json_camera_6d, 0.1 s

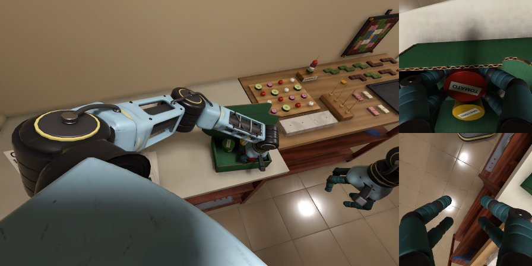R 429 178 520, 0 56 83, -65 -63 43, 39, tips 18 -27 131, 19 28 132, -19 28 131, -19 -27 131. L 227 103 774, -1 40 92, -100 4 -2, 34, tips 19 24 130, 19 -25 131, -19 -27 131, -19 27 131. Base. Head 41 56. Camera 739, 0 -56 -83
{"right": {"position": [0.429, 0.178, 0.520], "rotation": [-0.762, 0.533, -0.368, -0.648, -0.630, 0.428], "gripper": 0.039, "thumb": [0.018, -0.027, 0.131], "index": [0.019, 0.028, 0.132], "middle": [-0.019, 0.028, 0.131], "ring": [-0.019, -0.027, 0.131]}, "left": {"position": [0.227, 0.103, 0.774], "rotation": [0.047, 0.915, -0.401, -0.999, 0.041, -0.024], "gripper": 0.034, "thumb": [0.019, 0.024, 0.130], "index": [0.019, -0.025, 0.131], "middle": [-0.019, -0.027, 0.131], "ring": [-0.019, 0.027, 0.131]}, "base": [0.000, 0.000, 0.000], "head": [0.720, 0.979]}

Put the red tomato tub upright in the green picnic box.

{"right": {"position": [0.429, 0.178, 0.520], "rotation": [-0.762, 0.533, -0.368, -0.648, -0.630, 0.428], "gripper": 0.039, "thumb": [0.018, -0.027, 0.131], "index": [0.019, 0.028, 0.132], "middle": [-0.019, 0.028, 0.131], "ring": [-0.019, -0.028, 0.130]}, "left": {"position": [0.227, 0.103, 0.774], "rotation": [0.048, 0.915, -0.401, -0.999, 0.041, -0.024], "gripper": 0.019, "thumb": [0.019, 0.020, 0.129], "index": [0.019, -0.019, 0.130], "middle": [-0.019, -0.021, 0.130], "ring": [-0.019, 0.021, 0.130]}, "base": [0.000, 0.000, 0.000], "head": [0.720, 0.979]}
